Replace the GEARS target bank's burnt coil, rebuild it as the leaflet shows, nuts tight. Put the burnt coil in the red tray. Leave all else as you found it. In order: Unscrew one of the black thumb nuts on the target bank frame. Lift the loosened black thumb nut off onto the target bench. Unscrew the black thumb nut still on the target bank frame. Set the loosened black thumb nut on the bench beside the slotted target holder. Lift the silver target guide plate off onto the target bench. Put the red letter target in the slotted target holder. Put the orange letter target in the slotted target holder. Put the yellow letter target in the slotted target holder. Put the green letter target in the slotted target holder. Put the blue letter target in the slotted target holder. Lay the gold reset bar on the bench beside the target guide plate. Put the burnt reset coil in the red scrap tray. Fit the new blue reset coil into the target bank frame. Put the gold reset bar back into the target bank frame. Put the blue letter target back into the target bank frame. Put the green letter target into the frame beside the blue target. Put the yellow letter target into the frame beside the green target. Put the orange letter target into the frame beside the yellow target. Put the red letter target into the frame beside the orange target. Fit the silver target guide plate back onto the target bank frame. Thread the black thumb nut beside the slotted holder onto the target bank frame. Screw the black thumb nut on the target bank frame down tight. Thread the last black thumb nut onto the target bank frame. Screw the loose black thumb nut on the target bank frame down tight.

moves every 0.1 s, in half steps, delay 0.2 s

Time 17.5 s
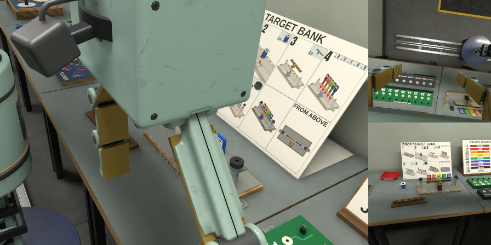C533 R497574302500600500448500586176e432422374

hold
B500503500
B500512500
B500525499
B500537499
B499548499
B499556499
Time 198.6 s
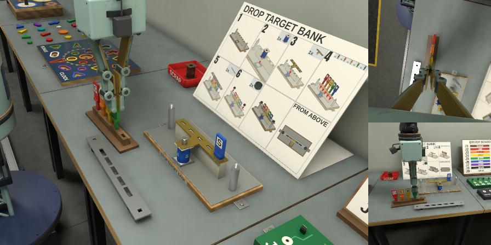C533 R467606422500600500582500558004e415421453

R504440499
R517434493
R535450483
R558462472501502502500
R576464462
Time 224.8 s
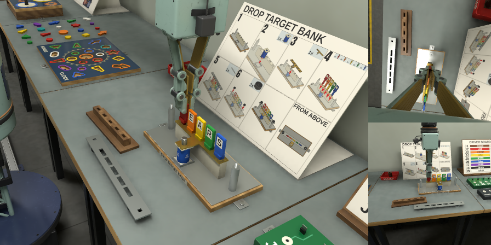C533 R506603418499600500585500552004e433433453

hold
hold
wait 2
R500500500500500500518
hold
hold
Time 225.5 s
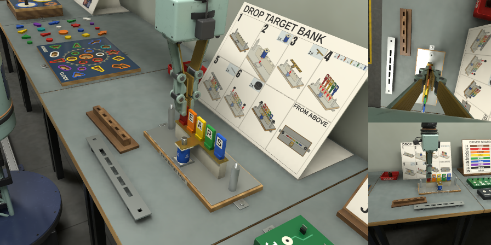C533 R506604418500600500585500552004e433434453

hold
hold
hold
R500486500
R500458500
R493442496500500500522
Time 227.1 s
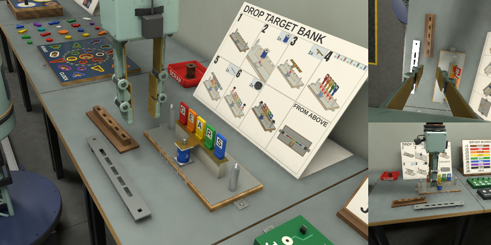C533 R482600401501600501586499552046e418426443

R458558471
R476556484
R490546495
R498530499
R502512501
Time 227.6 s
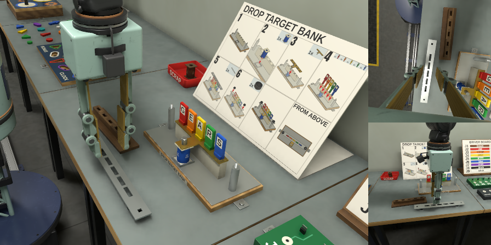C533 R468614392500600501586499552046e417431432

hold
R500500500
hold
R499504498
R502512499
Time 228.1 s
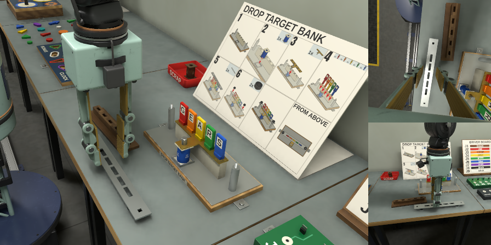C533 R468618392499600500586500552046e419433431

R501522498
R500530500
R500526500
hold
hold
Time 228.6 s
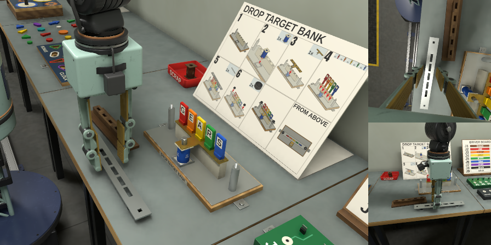C533 R468622391499600500586500552046e421436429

R500498500499500498460
R500500500499500498460
R498500501500500500460
R500500500500500500460
R500500500500500500468
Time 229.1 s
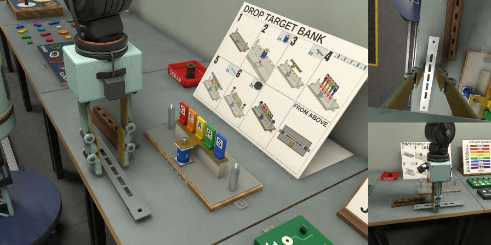C533 R468623391500600500586500552043e422437429

hold
hold
R500490500
R502476501
R516456505
R535442512
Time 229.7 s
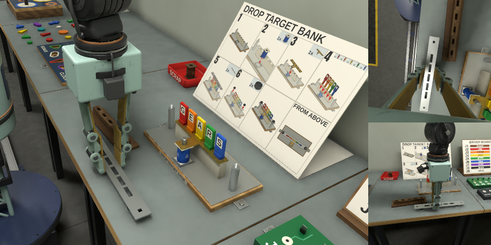C533 R468623391500600500586500552031e422436429

R557432522
R573432528
R585436532
R588442534
R590446535
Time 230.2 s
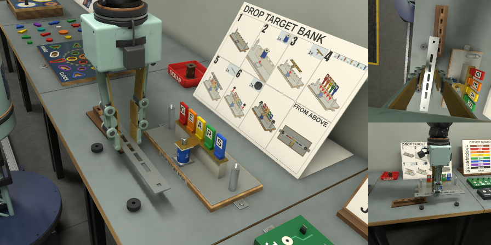C533 R478608395499600500586501552031e420430438

R590450535
R590458533
R583468531501498498500
R566486526
R550506518
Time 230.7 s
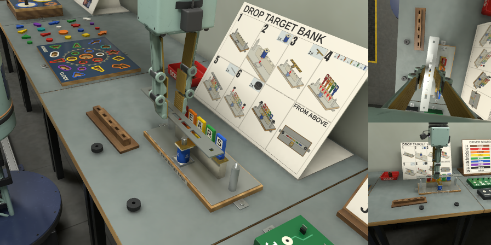C533 R501595404499600500586501552031e427431448

R528522508
R509530503
R500522500
hold
hold
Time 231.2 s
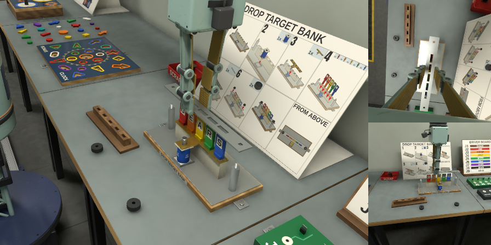C533 R512597408499600500585501552031e433435449

hold
R498510501
R498520501
R500536500
R500544500
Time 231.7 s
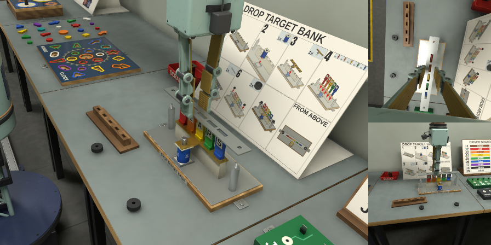C533 R512598408500600500585500552031e434436449

R500546500
R500538500498500499500
R500518500
hold
hold
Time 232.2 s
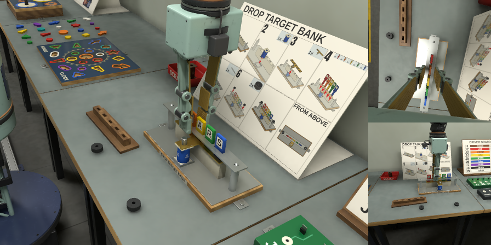C533 R512608408499600500585500552031e438441446

R500502500500500500511
R500502500500500500500
hold
hold
R500496500
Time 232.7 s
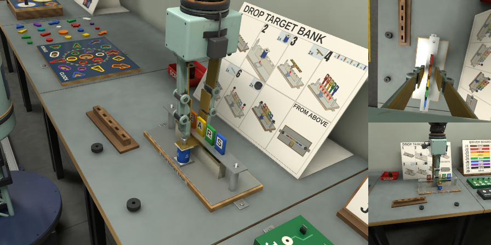C533 R512609408500600500585500552043e438441447

R500480500
R500460500
R500442500
R498434501500498500500
R481442500500490500500
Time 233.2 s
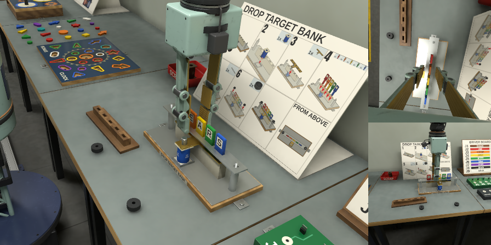C533 R512606408500600500585500552042e437439447

R462458499500478500500
R439482498501456502500
R429500499501436502500
R424514496501426502500
R424518498501424502500
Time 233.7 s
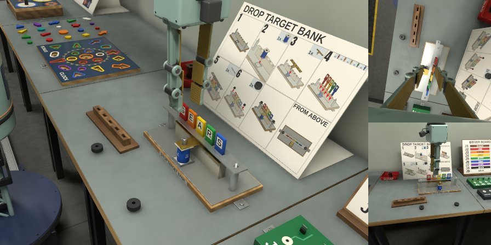C533 R505593408500600499575500566042e427430450

R425524500501424502500
R427526500501424502500
R429528499499424502500
R430530498499424504500
R430532498499422504500
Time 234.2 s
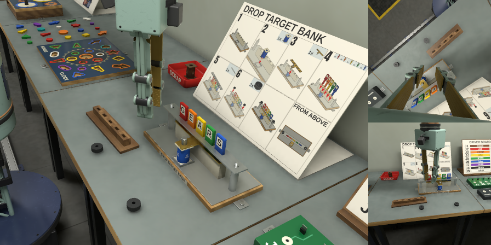C533 R486598408501600500518500598042e419425448

R430536498501422502500
R433538500501426502500
R435542499499430502500
R445546498499444502500
R454550500501462502500
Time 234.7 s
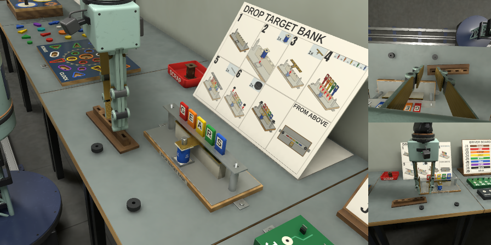C533 R468607408501600500451500587042e414424444

R473548500501482502500
R492540500
R500520500499500502500
hold
R500498500
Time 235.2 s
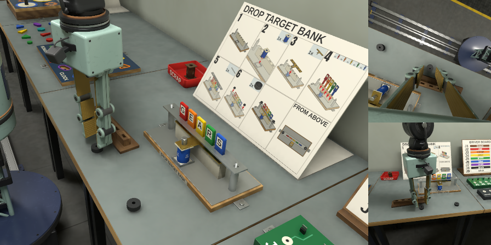C533 R459619407501600500427500569042e417428438

R500500500
R500502500
R498508499
R496516499
R496524499
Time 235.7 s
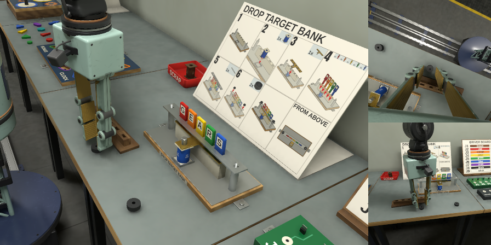C533 R458620407500600500428500569042e418429438

R498524501500500500460
R500518500500500500460
R500508500500500500460
hold
R500498500500500500468
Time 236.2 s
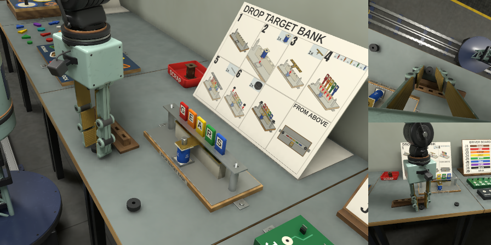C533 R458625407500600500427500569042e420432435

hold
R500498500
R500488500
R502476501500498500500
R515460508500490500500
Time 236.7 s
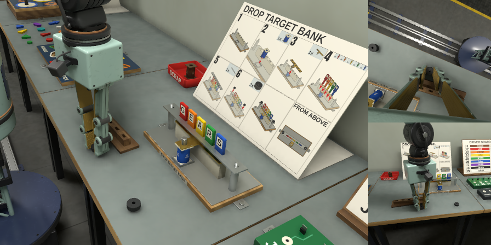C533 R458625407500600500428500569024e420432435

R532450515500478500500
R547446525500458500500
R557450530500442500500
R562456533502434499500
R565458534502434499500
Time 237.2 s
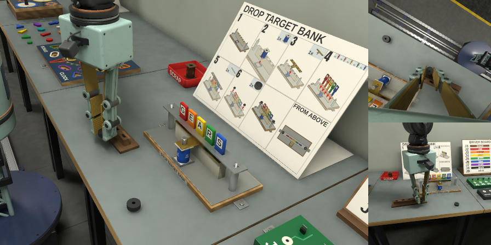C533 R463614410500600499417500556024e417426443

R567464536502434499500
R569466535502434499500
R569468535501434498500
R568472538501436498500
R566478536501440498500
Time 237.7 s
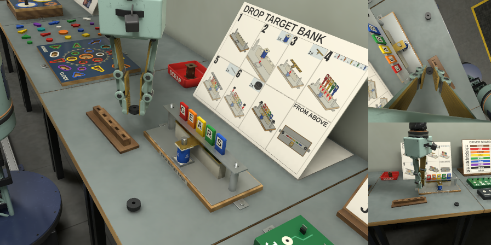C533 R480604419499600499400499500024e420424453

R562486533501446498500
R554500527503462497500
R542512523501478498500
R522520512501492498500
R507518504
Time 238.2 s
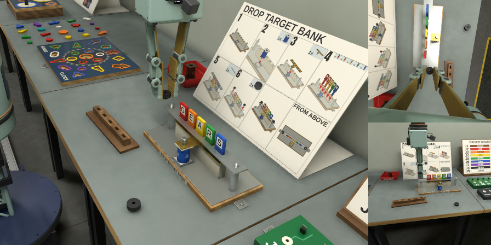C533 R496599428499600499412499453024e426426460

hold
hold
R498500501500500500500
hold
hold
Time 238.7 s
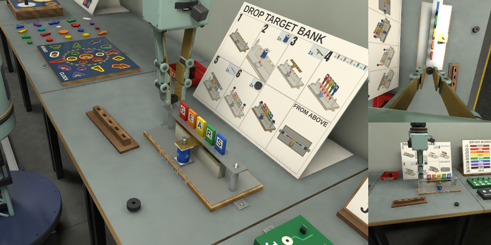C533 R499602429500600500414500449024e429428459

hold
R500504500
R500508500
R500514500
R500518500500506500500
R500514500500534500500
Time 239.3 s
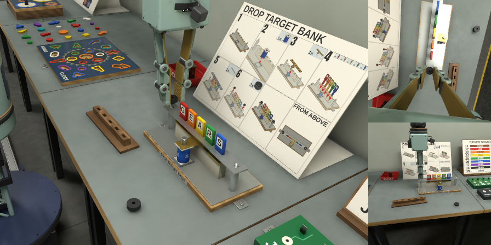C533 R499603429500600500414500449024e429428459

R500504500500564500500
R502502499500582500500
R500502500500584500500
R500502500500586500500
R500502500500586500500
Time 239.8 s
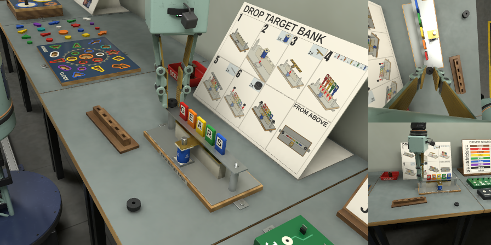C533 R499605429500600500401500485024e431430459

R500502500500586500500
R500502500500586500500
R500502500500586500500
R500502500500586500500
R500502500500584500500
